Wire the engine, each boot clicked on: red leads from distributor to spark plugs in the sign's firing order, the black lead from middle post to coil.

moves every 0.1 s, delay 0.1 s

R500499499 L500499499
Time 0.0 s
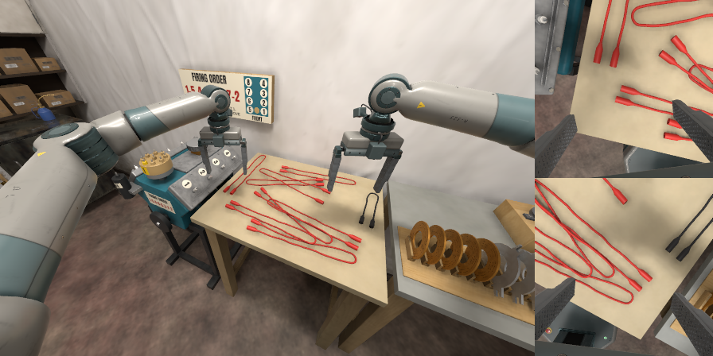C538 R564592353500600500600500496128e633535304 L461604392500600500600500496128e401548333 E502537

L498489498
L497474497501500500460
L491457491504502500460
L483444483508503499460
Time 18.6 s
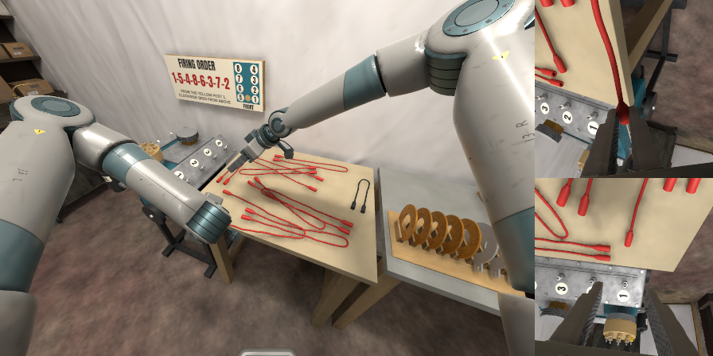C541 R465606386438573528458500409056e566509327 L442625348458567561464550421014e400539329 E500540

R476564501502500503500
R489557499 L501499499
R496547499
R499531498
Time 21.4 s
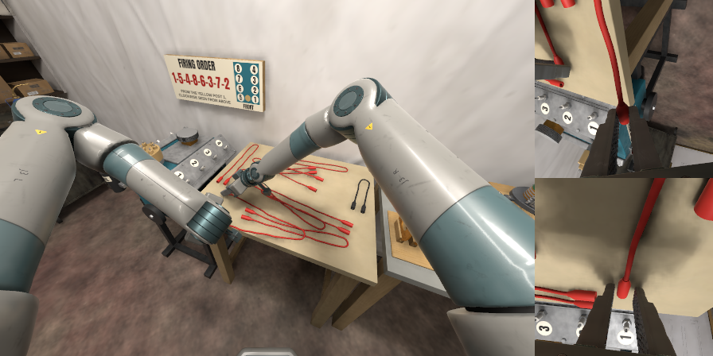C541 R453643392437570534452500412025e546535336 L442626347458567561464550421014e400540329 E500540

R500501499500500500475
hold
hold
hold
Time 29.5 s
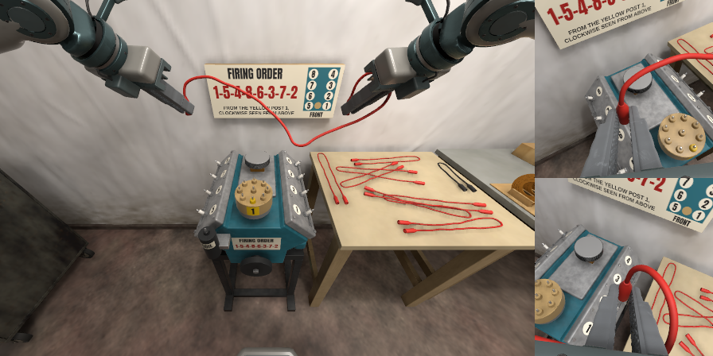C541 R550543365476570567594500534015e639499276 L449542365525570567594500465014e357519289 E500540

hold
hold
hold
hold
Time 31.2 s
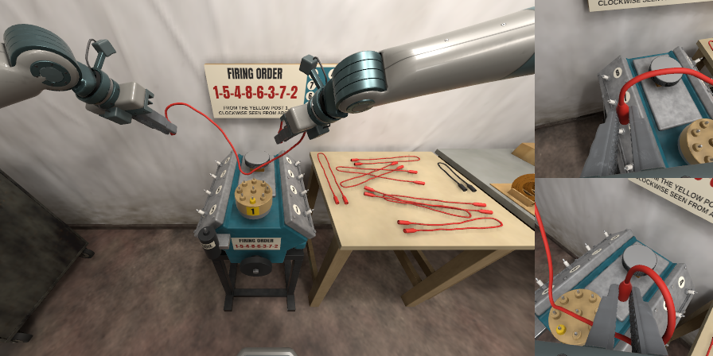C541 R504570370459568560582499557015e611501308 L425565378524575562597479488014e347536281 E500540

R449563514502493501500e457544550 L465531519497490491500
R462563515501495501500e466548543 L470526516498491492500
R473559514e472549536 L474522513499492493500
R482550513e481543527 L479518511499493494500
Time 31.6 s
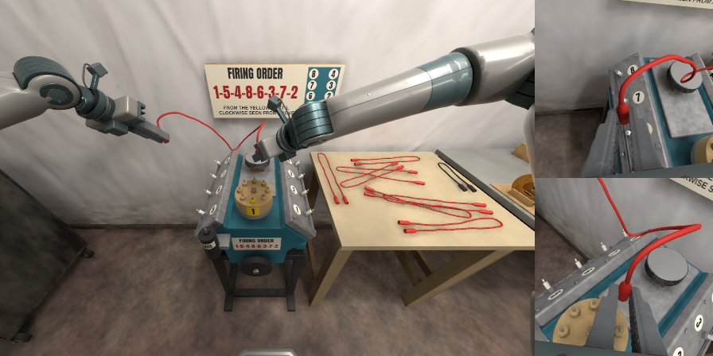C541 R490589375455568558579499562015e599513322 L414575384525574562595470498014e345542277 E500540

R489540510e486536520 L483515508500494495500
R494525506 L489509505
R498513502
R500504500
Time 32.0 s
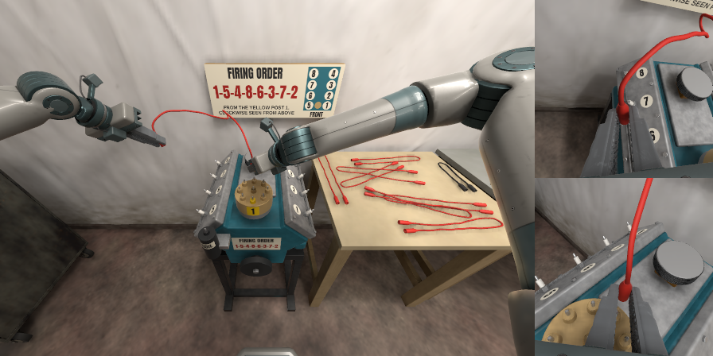C541 R487599377454567558578500562015e596521326 L410578386525573563594465503014e343544276 E500540

L501499499
hold
hold
L501499499
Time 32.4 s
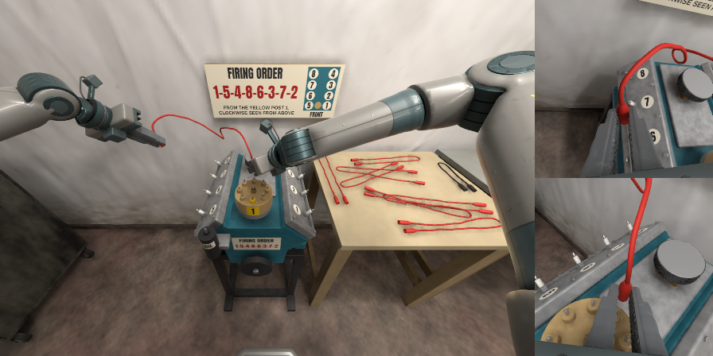C541 R486600378454567558578500562015e595523327 L409579386525573563594465503014e343544276 E500540

hold
hold
hold
hold
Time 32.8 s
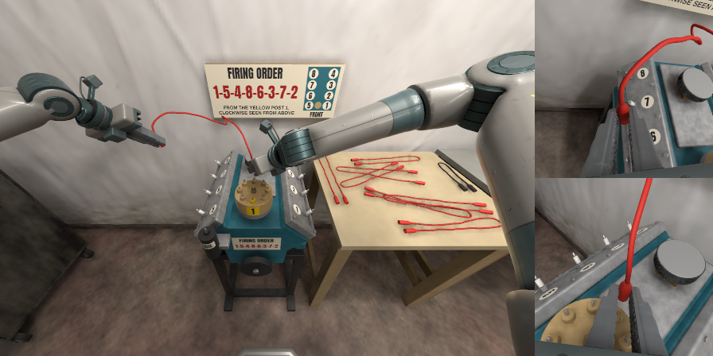C541 R486600378454567558578499562015e595522327 L409579386525573563594465503014e343544276 E500540

hold
hold
hold
hold
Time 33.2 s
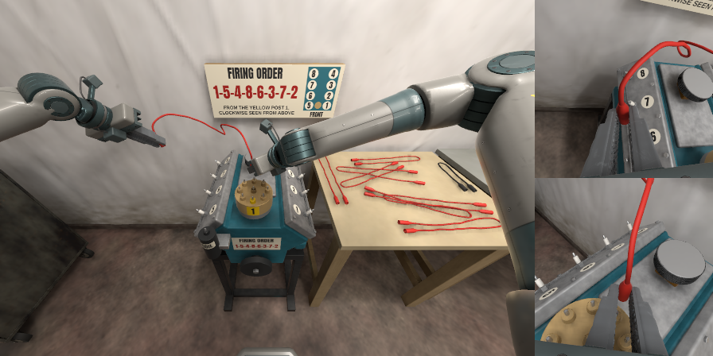C541 R486600378454567558578499562015e595522327 L409579386525573563594465503014e343544276 E500540

hold
hold
hold
hold
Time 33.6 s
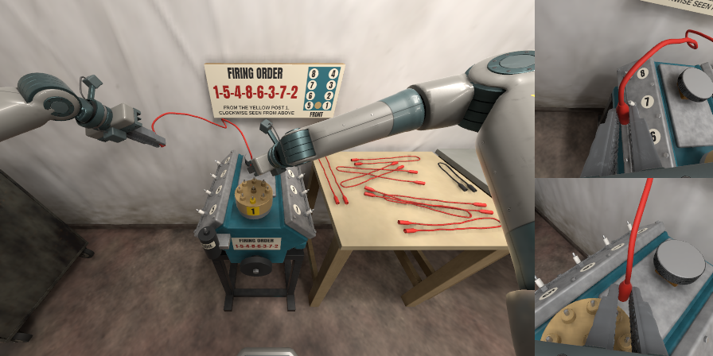C541 R486600378454567558578499562015e595522327 L409579386525573563594465503014e343544276 E500540

hold
hold
hold
R502498495
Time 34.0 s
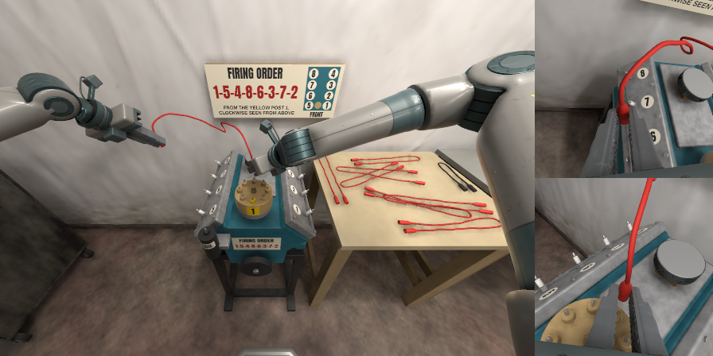C541 R486600378454567558578499562015e595522327 L409579386525573563594465503014e343544276 E500540

R504498491500501500500
R505497488499501499500
R505498487
R504504490
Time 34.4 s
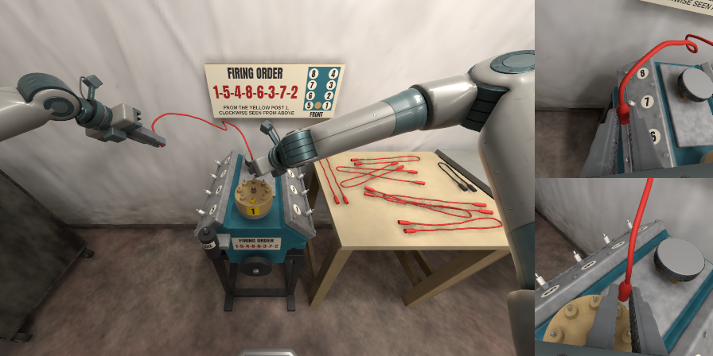C541 R487599375455568558579499561015e596522327 L409579386525573563594465503014e343544276 E500540

R503510494
R502515497
R501515498
R501515498499500500500e495511505
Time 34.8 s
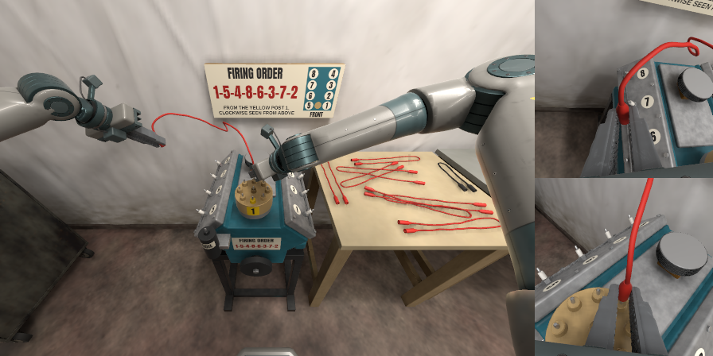C541 R488603374456568558579499561015e596525327 L409579386525573563594465503014e343544276 E500540

R501515498e495508504
R502519498497500498500e493508505
R502523499496500498500e492509505
R502522499496500497500
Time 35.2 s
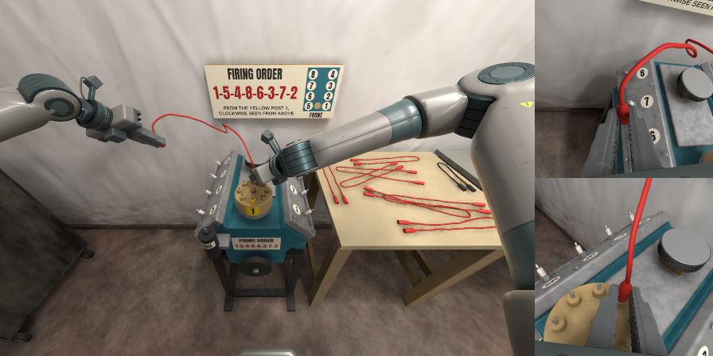C541 R488606374456568558579499561015e596527329 L409579387525573563594465503014e343545277 E500540

R502522499
R501513499497501498500
R501506500499501500500
R500501500
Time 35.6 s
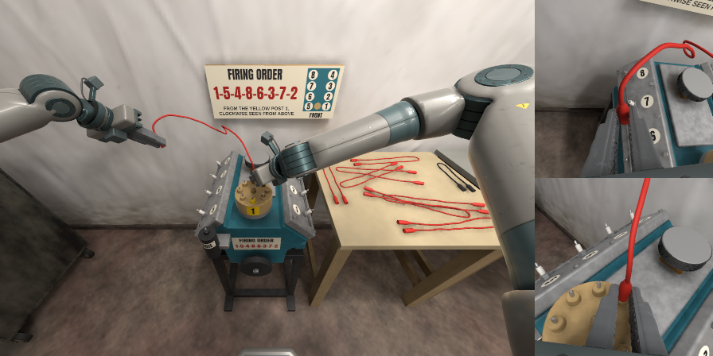C541 R488607374456569558579499561015e596527329 L409579387525573563594465503014e343545277 E500540

R500498500500500500500
R500497500
hold
hold
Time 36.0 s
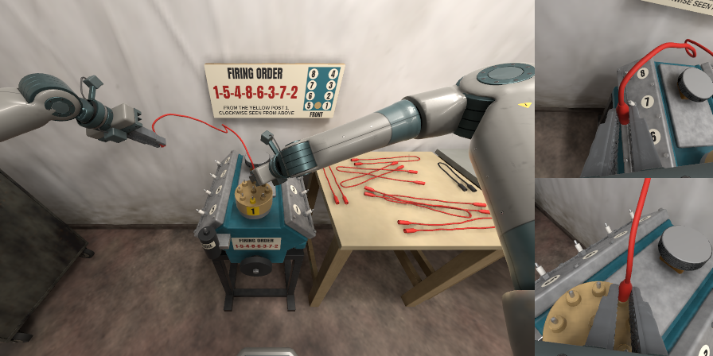C541 R488606373456569557579499561015e596526328 L409579386525573563594465503014e343544276 E500540

R500497501501500501500
hold
hold
hold
R501499499500500500500
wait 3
R501499499500500500510
hold
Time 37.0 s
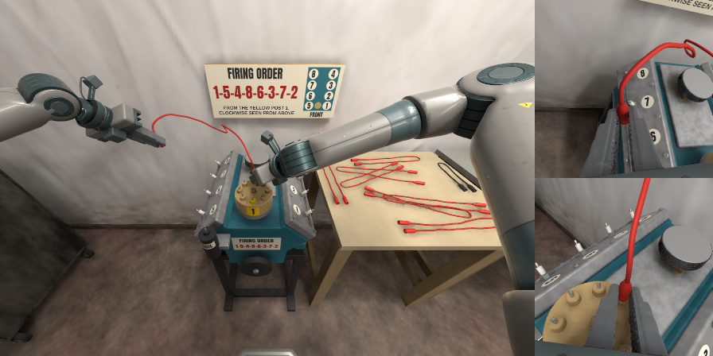C541 R488606373456569557579500561015e596526328 L409579386525573563594465503014e343544276 E500540

hold
R505491494501500501500 L502503498499499498500
R510480487 L503510497498497495500
R517465478 L504517495498495493500
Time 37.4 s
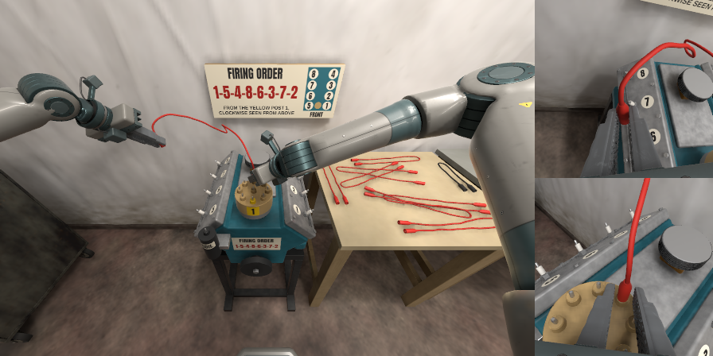C541 R489605373456569557579500561025e597526327 L410580386525574563593465504014e343545276 E500540

R522452472e524461475 L505522494498493491500
R524439469 L505527493499492489500
R525429469 L506532493499491487500
R528425472499501499500 L508538494499490485500
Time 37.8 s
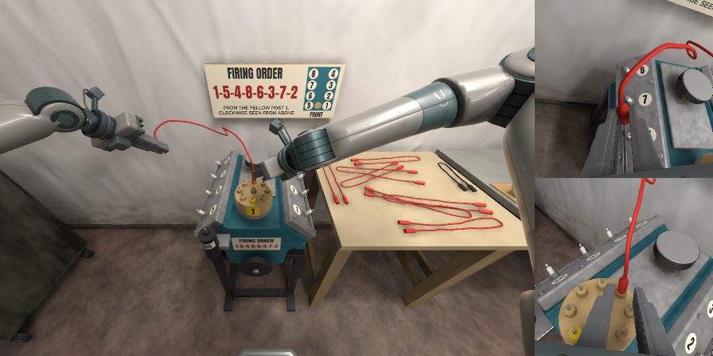C541 R495591365455568558579500561025e605512318 L411587385528572563589456511014e342549273 E500540

R535425477498503498500e530445447 L510542495500489484500
R549434483496506497500e536454444 L512545497500489485500
R563445488494509497500e542467442 L513546499501490486500
R576461494492512496500e547484446 L514546501501491488500
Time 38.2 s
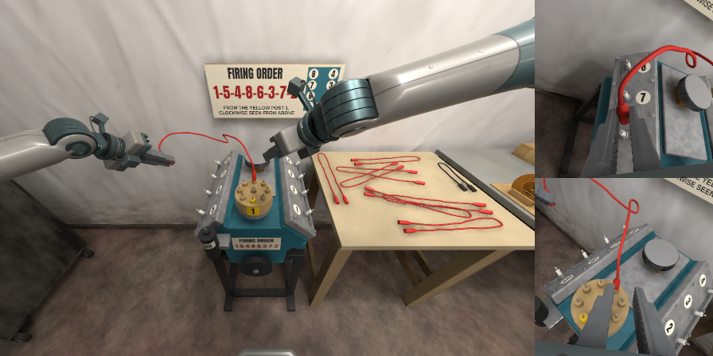C541 R506569359459570558581499558025e616497302 L413600384532568566579442521014e341555271 E500540

R585474498491514495500e548497451 L516545504502492489500
R590483501490515495500e546507456 L516544506502493491500
R592488502489516495500e543512460 L516542507502495493500
R593490502489516495500e540515462 L515538508
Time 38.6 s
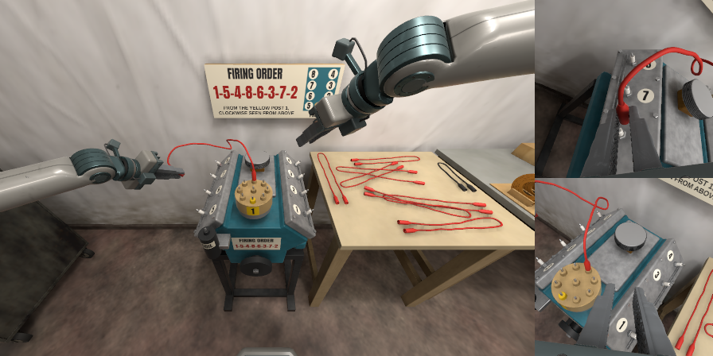C541 R531560358471577556589500546025e631497287 L418614386534563570569433527014e341561274 E500540

R592492501489516495500e536517466 L514533508501498497500
R585493501490515496500e530517471 L513528508
R577494501491514497500e524515476 L512524507
R564495501492512497500 L510520506500499500500
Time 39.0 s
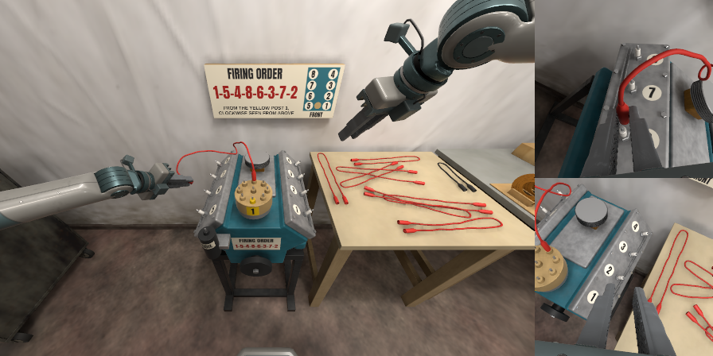C541 R558557359482584551595501531025e642503276 L422625388534561571566431528014e344567278 E500540

R552495501493510498500 L509517505
R535497500 L506511504
hold
R508499499499502499500
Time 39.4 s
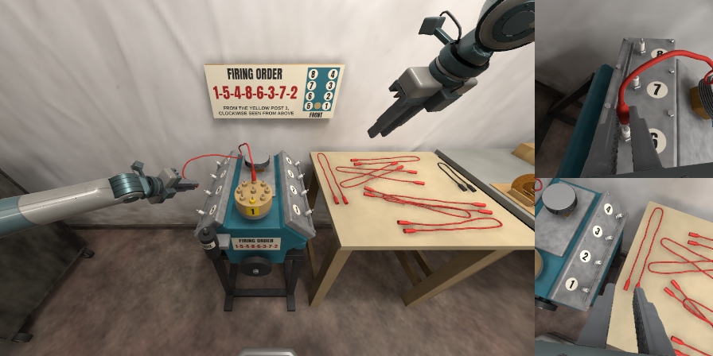C541 R574556359488588547598501522025e646506272 L424631390534561572566431528014e346570281 E500540

L500500499
hold
hold
hold
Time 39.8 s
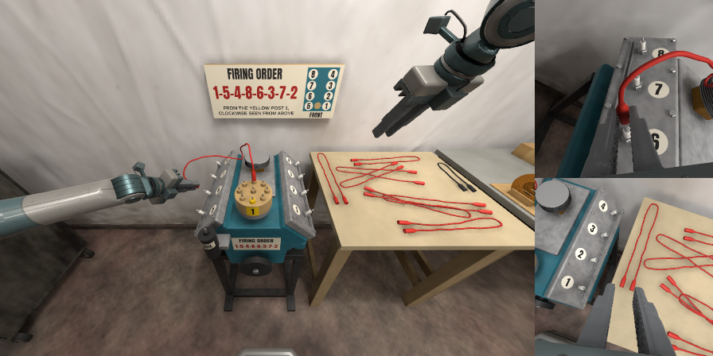C541 R575556360490588546598501521025e645506272 L424631390533561572566431528014e346570281 E500540

hold
L501499499
L504502499499502500500
L508505498498503499500
L511508499498503499500
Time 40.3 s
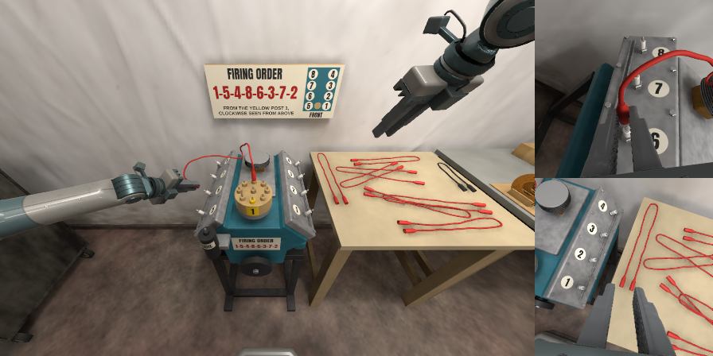C541 R575556360490588546598501521025e645506272 L425632390534562571567431528014e346570282 E500540

L512509499
L512510499
L511510499500501500500
L511510498
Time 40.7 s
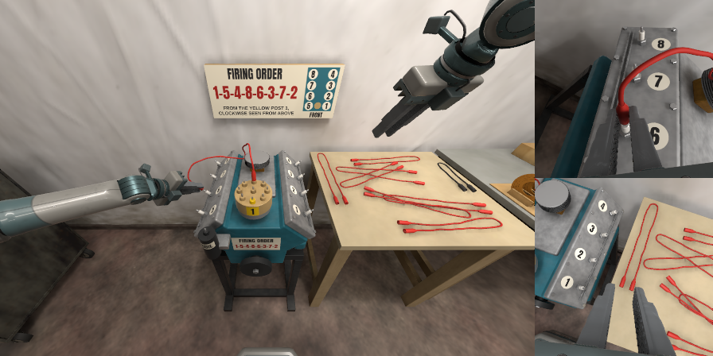C541 R575556360490588546598501521025e645506272 L429636390536562569567431528014e347572284 E500540

L512510498499501500500e506503510
L514512497498502499500
L516514497497503499500
L517515497
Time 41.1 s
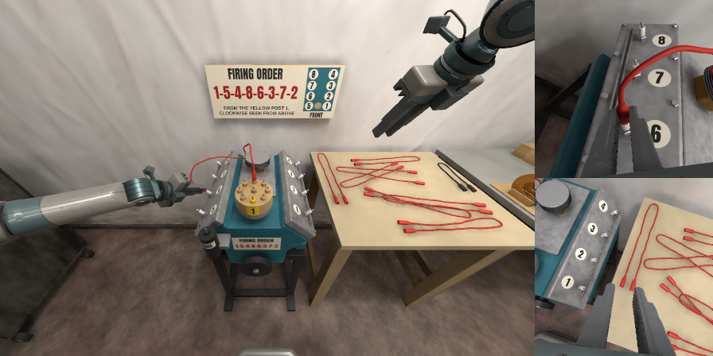C541 R575556360490588546598500521025e646506273 L431637391536562570567431527014e349572286 E500540

L516515496497504499500
L511509497497502499500
L504503498498501500500
L500499498499500500500
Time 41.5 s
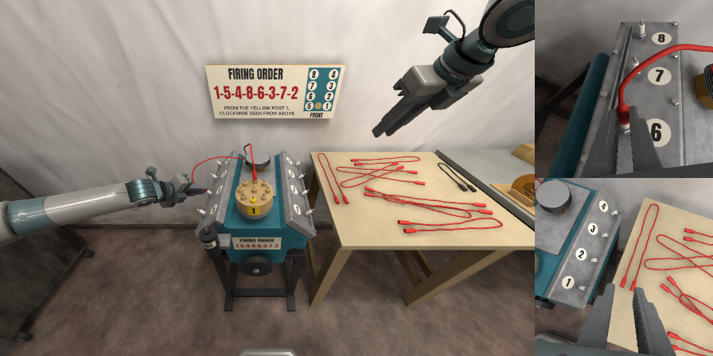C541 R575556360490588546598500521025e646506273 L431637391536562569567431527014e349573286 E500540

L498497499
L499496499
hold
hold
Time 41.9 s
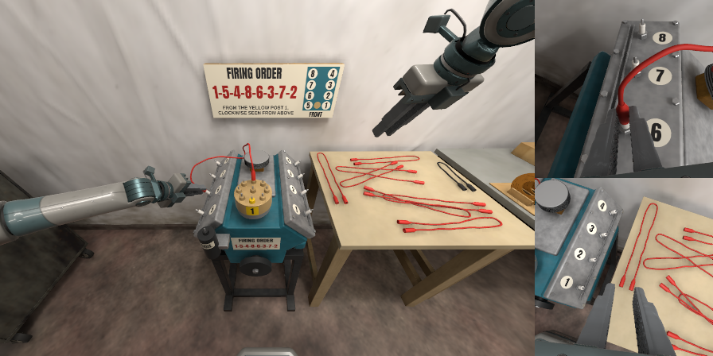C541 R575556360490588546598501521025e645506272 L430637390536563569567431528014e348572285 E500540

hold
L500498499 B500500500
hold
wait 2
L500499499500500500511
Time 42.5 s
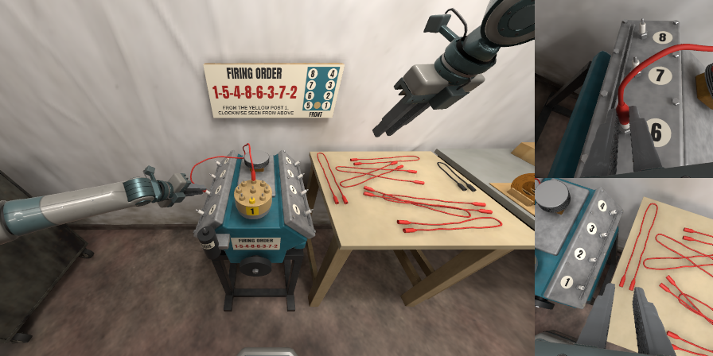C541 R575556359490588546598501521025e645506272 L430637390536563569567431528014e348572285 E500540

hold
L500500498
hold
L498497495
L494488489501500500500
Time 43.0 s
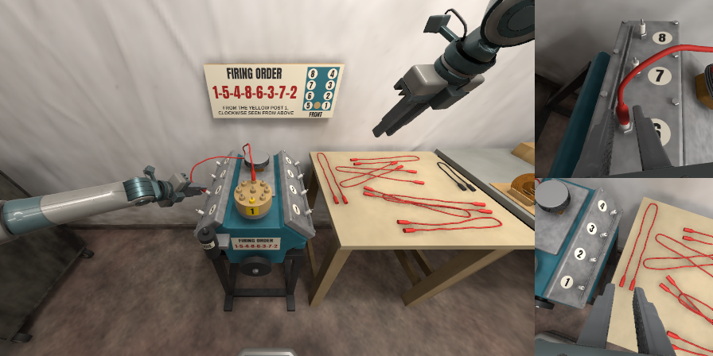C541 R575556360490588546598501521025e645506272 L430637390536563569567431528025e348572285 E500540

L489477480
L485465472
L482454466
L481443465
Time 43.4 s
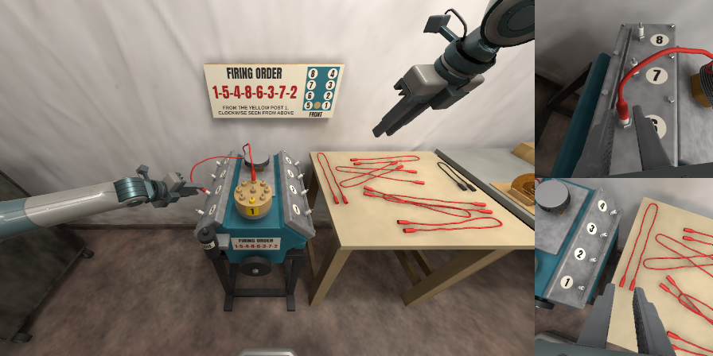C541 R575556359490588546598501521025e645506272 L427630384536563569567431528025e343568277 E500540

L483434465
L486428469499502502500
Re499500502 L491425472497505505500e491469477
L496424474494510510500e497467491
